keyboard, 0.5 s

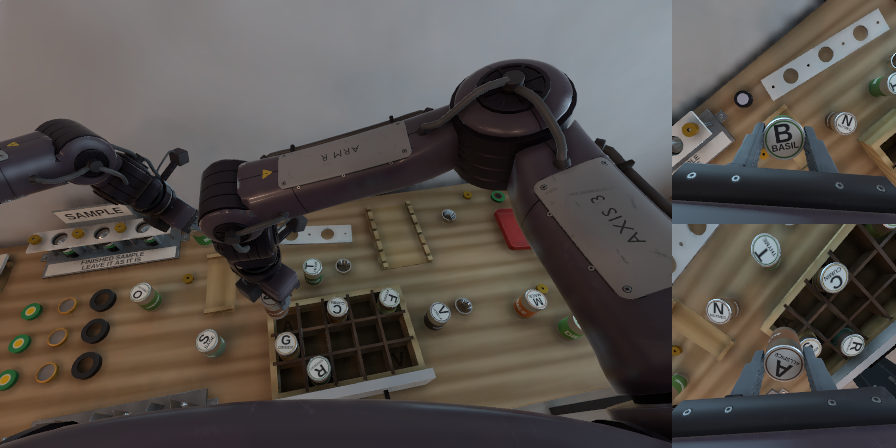R -116 563 229, 0 100 0, 82 0 -57, 44. L -295 564 393, 18 95 25, 83 -1 -56, 45. Base. Head 0 55. Camera 748, 0 82 57, 100 0 0

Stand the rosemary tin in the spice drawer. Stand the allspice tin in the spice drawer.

R> d5 f38 s3 x10 L> d2 r1 x10
